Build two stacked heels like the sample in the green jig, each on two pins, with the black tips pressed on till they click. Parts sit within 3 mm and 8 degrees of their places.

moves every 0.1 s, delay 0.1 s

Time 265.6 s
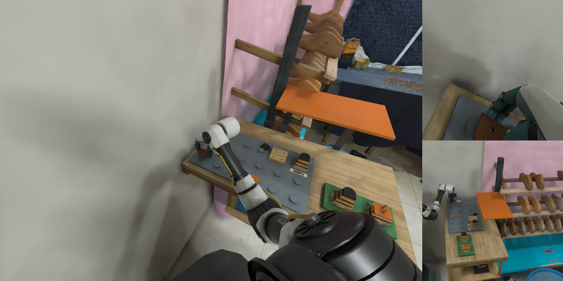C544 R497643382500600500422500562045t515516624i524577626m507577625r490541557l478542551e548621301 E469544

R541498510500474500500
R538497510500476500500
R532498508500480501500
R524501506500485501500
R515505503500491500500
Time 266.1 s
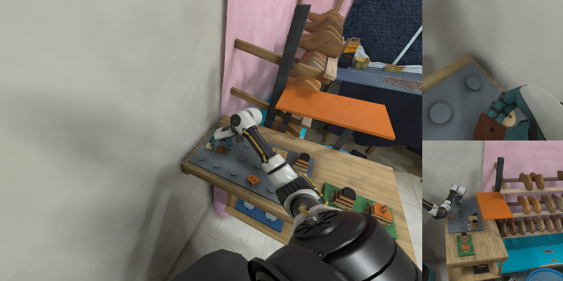C544 R515643387500600500404500526045t515516624i524577626m507577625r490542556l478542551e564609309 E469544

R507509501500495500500
R502512499
R500510499t501506500i500497500m500497500r500501500
Rt501500500i500499500m500499500r500500499
Rt500498500i500502500m500502500r500499500
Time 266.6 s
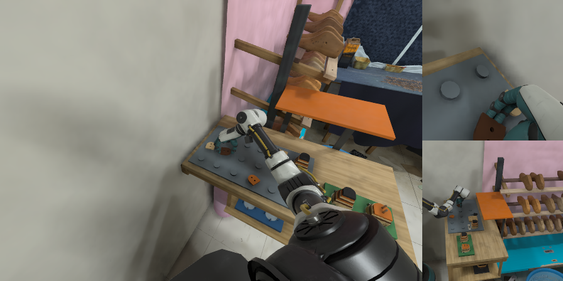C544 R518648388500600500402500520046t515516624i524577626m507577625r490542556l478542551e563610310 E469544

Rt500496500i500504500m500504500r500499500
Rt500494500i500508500m500507500r500499502l500499501
Ri500506500r500499503l500499503
Rt500497500r500499507l501498506
Rl500499504
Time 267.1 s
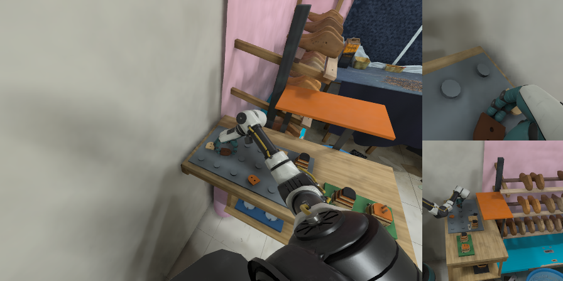C544 R518648388500600500402500520060t515509624i524584626m507584625r490540558l478541553e563610310 E469544

hold
Rr500500502l500500502
Rt500501500r500500502
Rr500500502
Rr500500502l500500502
R499497498
R499487498
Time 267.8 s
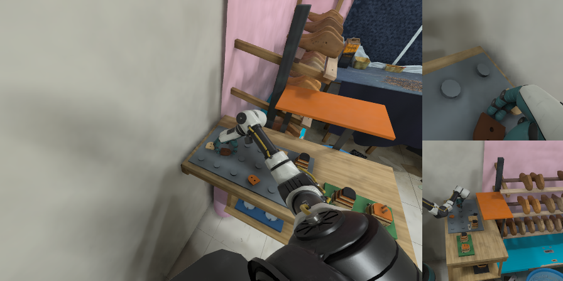C544 R518648388500600500402500520060t515509624i524585626m507585625r490540566l478540559e563610310 E469544

R499478499500503500500t500501500m499499500l501499501
R499478500500514500500i500499500
R498486499500525500500
R497492498500531500500
R496494498500534500500
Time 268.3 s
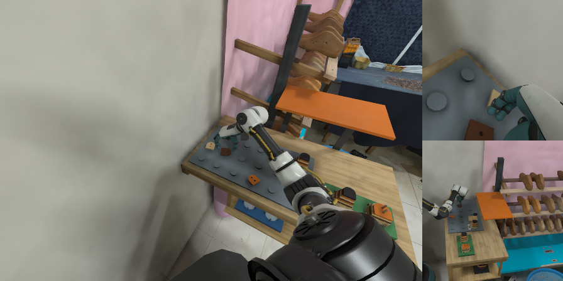C544 R518641388500600500412500547059t515510624i524584626m506584625r490540566l479539560e568610306 E469544

R496495499500535500500
R496495500500535500500
R496495500500535500500
R496495500500535500500
R497495499500535499500
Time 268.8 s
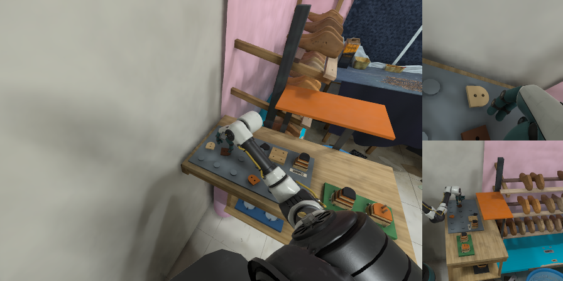C544 R516639388499600500455500590059t515510624i524584626m506584625r490540566l479539560e560619300 E469544

R497495499500535499500
R496495499500535499500
R496496500500532499500
R497496500500527499500
R498497499499519499500
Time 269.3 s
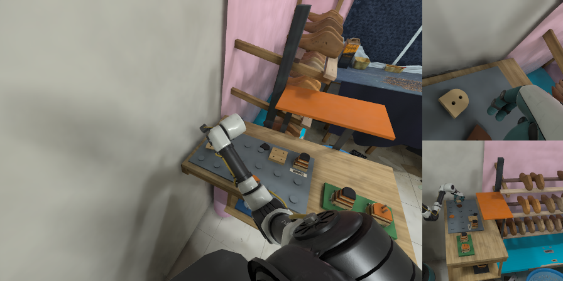C544 R515637389499600501511499599059t515510624i524584626m506584625r490540566l479539560e541625298 E469544

R499498499499510499500
hold
hold
hold
hold
R499506498
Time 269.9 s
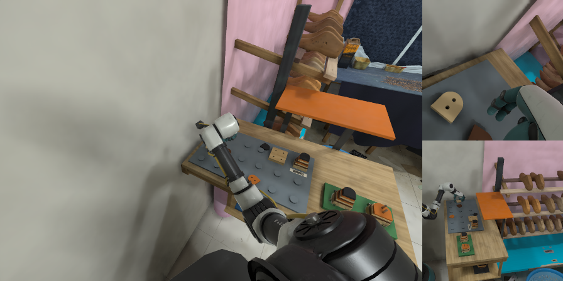C544 R515637389500600500519500598059t515510624i524584626m506584625r490540566l479539560e537625298 E469544

R499514499501499500500
R500520499
R500519499
R500517498
R499513498
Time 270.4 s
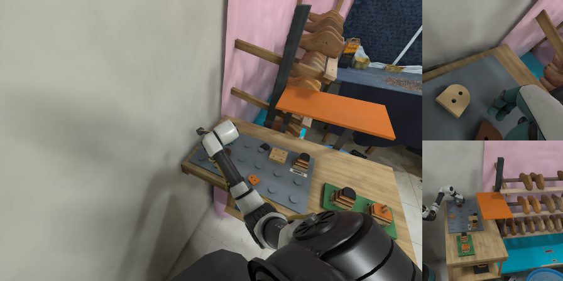C544 R515646389500600500518500598059t515510624i524584626m506584625r490540566l479539560e538627294 E469544

R499506499
hold
R500499499
Rt500506500i500495500m500494500
Rt500512500i500489500m500488500
Rt500511500i500488500m500488500
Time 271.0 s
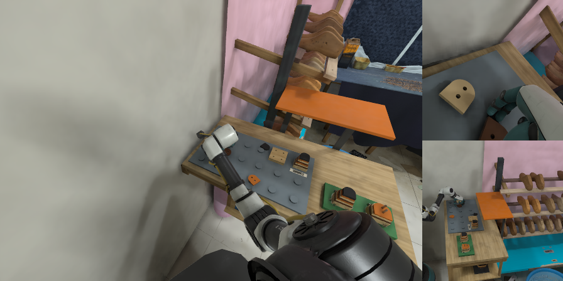C544 R515649389500600500518500598052t515513624i524581626m506580625r490540566l479539560e538627294 E469544

Rt500501500i500499500m500499500
Rt500504499i499500499m500499499r500500499l500500499
Rt501510498i499498499m500497498r500500497l500500497
Rt501511498i499495499l501500497
Rt501511498i500493499m500493498r500500497
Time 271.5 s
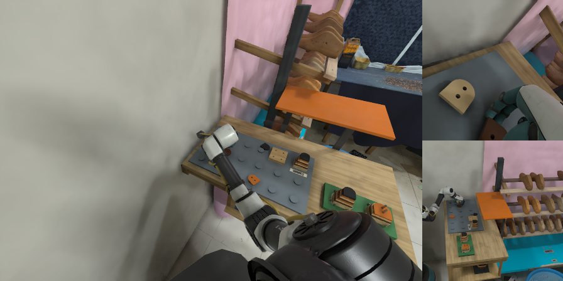C544 R515649389500600500518499598042t515519624i523576625m506576625r491540564l479539558e538627293 E469544

Rt500510499m500493499r500500497l501501497
hold
Rr500500497l500500498
Rt500512498r499500497l500500498
R499491499
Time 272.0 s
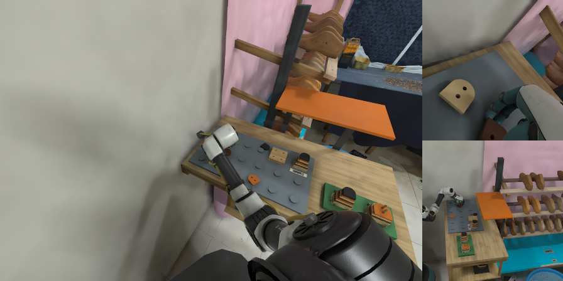C544 R515649389500600500518499598042t515518624i524575625m506575625r491540560l479539554e538627293 E469544

R499479499
R500464499r500501498l500501498
R500453499
R499451499
R499461499t501511498r500502499l500501499
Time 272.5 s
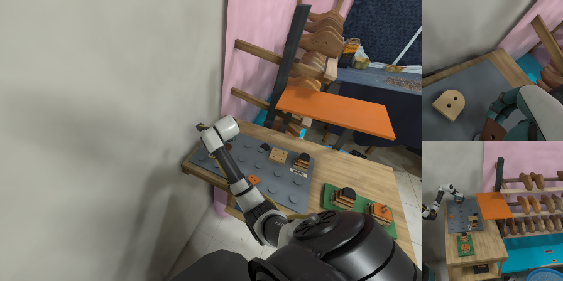C544 R515634389500600501518499598042t515518624i524575625m506575625r490540557l479541551e537623300 E469544

R499475499
R500489499
hold
hold
hold
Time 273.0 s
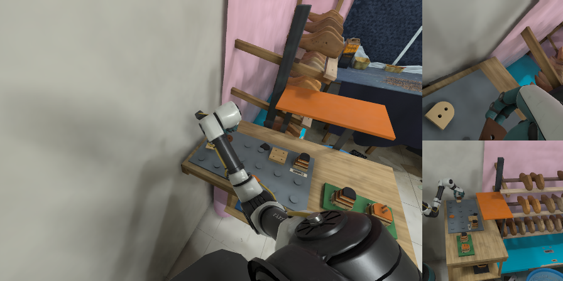C544 R515626389500600500518500598042t515518624i524575625m506575625r490542556l478542551e536622303 E469544

B500500498
B500500490
B500500479
B500500468
B500500457
B500500447
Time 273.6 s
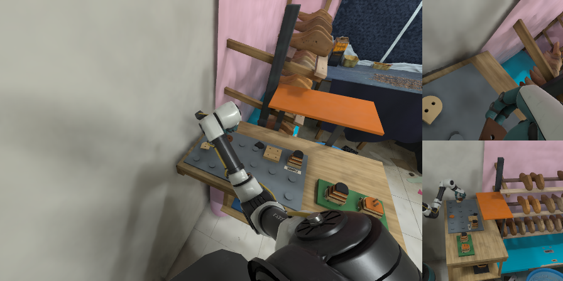C544 R516626389500600500518500598042t515518624i524575625m506575625r490542556l478542551e538622302 E469544

B500500439
B500500431
B500500425
B500500421
B500500419
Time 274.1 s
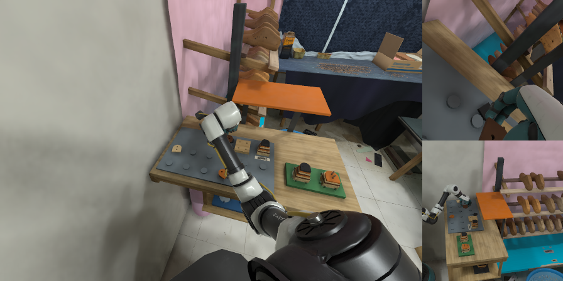C544 R515626389500600500518500598042t515518624i524575625m506575625r490542556l478542551e538622301 E469544

B500500418
B500500419
B500500421
B500500424
B500500430
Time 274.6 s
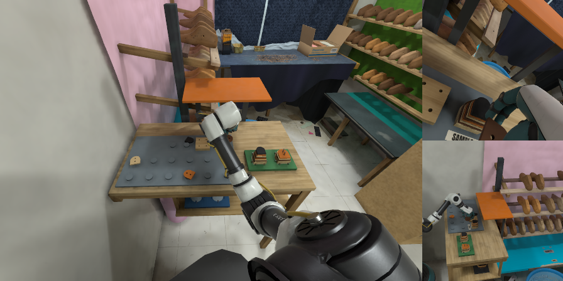C544 R515626389500600500518500598042t515518624i524575625m506575625r490542556l478542551e538622302 E469544

B500500438
B500500445
B500500455
Rt502512498r499501499 B500500464
R499498499 B500500475
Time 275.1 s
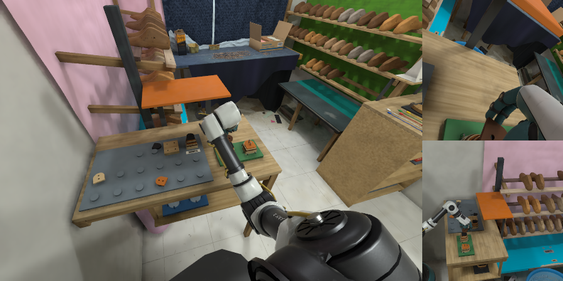C544 R515626389500600500518500598042t515518624i524575625m506575625r490542556l478542551e537622302 E469544

B500500488
hold
hold
R502498500500493500500 B500500500
R506498500500485500500
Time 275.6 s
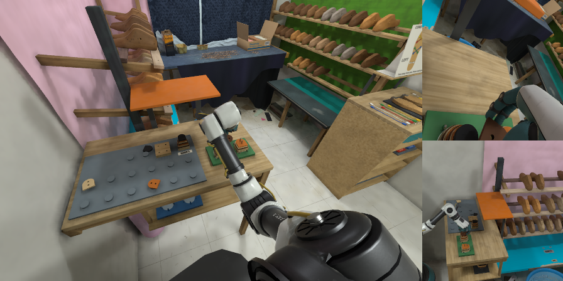C544 R515626389500600500518500598042t516518624i524575625m506575625r490543556l478542551e537622303 E469544

R510498500500476500500
R511498500500471500500
R512498501500468500500
R512498501500467501500
R512498501500466501500
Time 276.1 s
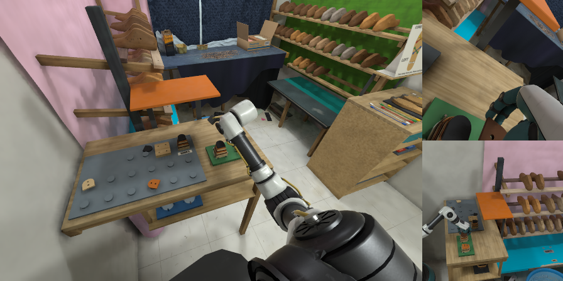C544 R520626390501600500473500596042t516518624i524575625m506575625r490543556l478542551e563614304 E469544

R511497501500466501500
R511497501500466501500
R511498502500467501500t500512498m500494498
R512498502500467501500
R512498502500467501500
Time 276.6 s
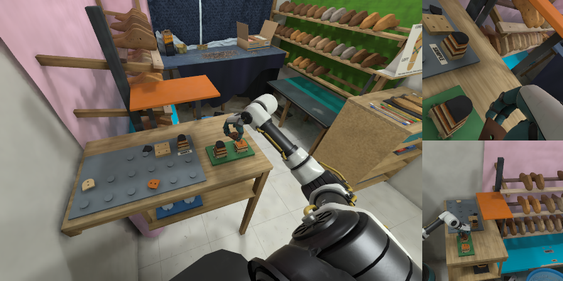C544 R526626391500600500424500565042t516518624i524575625m506574625r490543556l478542551e579599308 E469544

R512497502500467500500
R512498502500467500500
R512498502500467500500
R511499502500467500500
R511498502500468500500
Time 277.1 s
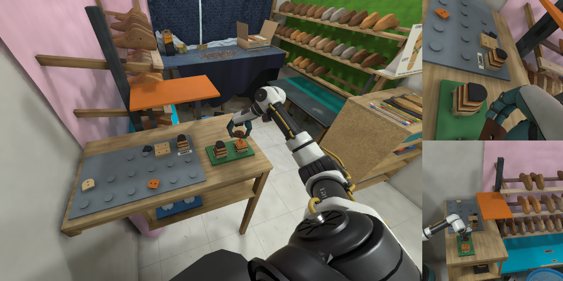C544 R533626392500600500401500513042t515518624i524575625m506575625r490543556l478542551e571595318 E469544

R510498501500469500500
R508498500500476500500
R505498499500483500500
R503498498501491499500
R501498498
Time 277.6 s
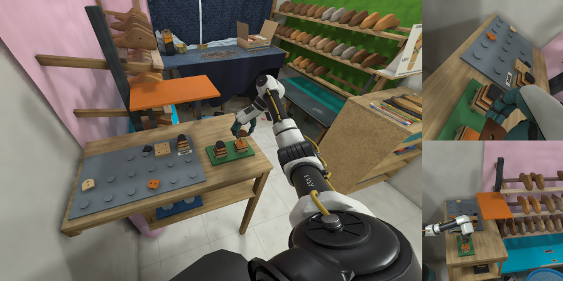C544 R537626393499600500405499470042t515518624i524575625m506575625r490543556l478542551e560590326 E469544

R501498498500500499500
hold
hold
hold
hold
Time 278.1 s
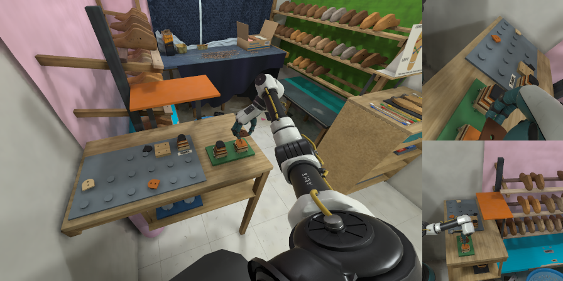C544 R538626393500600500405500469042t515518624i524575625m506575625r490543556l478542551e559590326 E469544

hold
R499497497
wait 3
R499508497502500500500
R499517497503500500500
R500520497t499512498i500495499
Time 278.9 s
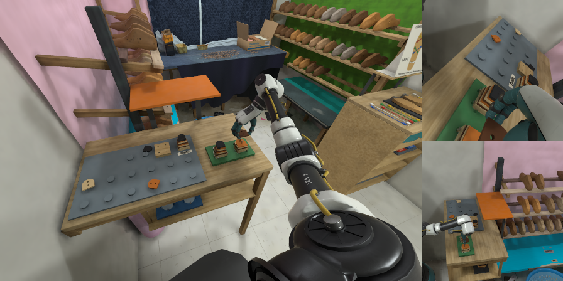C544 R537628393500600501405500469042t515518624i524575625m506575625r490543556l478542551e560592325 E469544

R500515498502500500500
R499512497
R499508497
R499504498
hold
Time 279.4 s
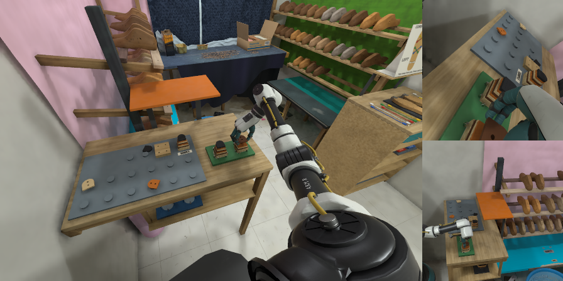C544 R538636393500600503405501469041t514518624i524575625m506575625r490543556l478542551e560594323 E469544

hold
hold
R500504498t502511498i499496500
R500510498t501509499i499497500m500495499
R500509497t500503500i500499500m500498500
